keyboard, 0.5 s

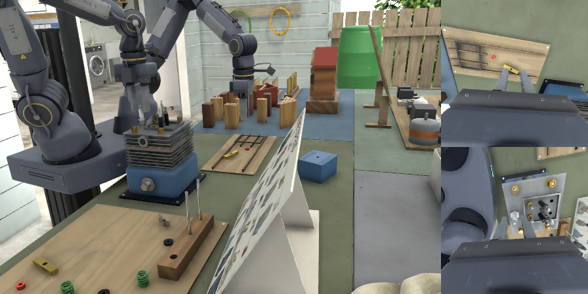R -237 226 986, 0 100 0, 92 0 -39, 30. L 65 308 1151, 0 100 0, -26 0 -96, 26. Base. Camera 462, -2 34 94, 100 5 0

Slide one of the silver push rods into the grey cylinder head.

R> d43 r21 s69 q15
